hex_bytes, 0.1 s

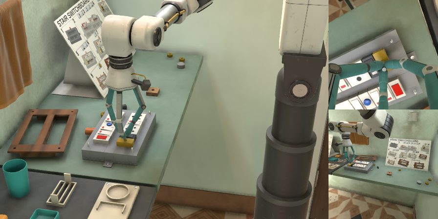R -113 707 1122, 0 100 0, -93 0 -38, 3, tips 0 -6 199, 7 4 199, -7 4 199. Base. Camera 779, 0 49 87, 100 1 0

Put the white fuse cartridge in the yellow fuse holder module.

7FF800827800800800F7C800800800800800800800800800800800800
